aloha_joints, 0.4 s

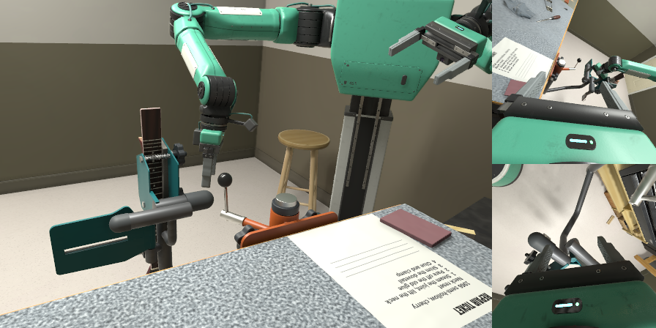R joints 91 59 -112 98 -100 64 -62, 602 -386 930, 13 -3 -99, 96 24 11, 92. L joints 61 38 -46 127 59 -65 -133, 557 37 1236, 55 -70 -46, -62 -71 33, 110. Torso joints 718. Camera 1388 -83 1309, -89 -24 -38, -28 96 6
[1.067, 0.665, -0.807, 2.224, 1.025, -1.142, -2.322, 1.00, 1.585, 1.026, -1.958, 1.709, -1.738, 1.122, -1.075, 0.83, 0.718]

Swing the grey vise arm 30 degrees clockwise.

[1.069, 0.665, -0.807, 2.223, 1.027, -1.144, -2.321, 1.00, 1.594, 0.987, -2.089, 1.751, -1.876, 1.219, -1.147, 0.78, 0.717]
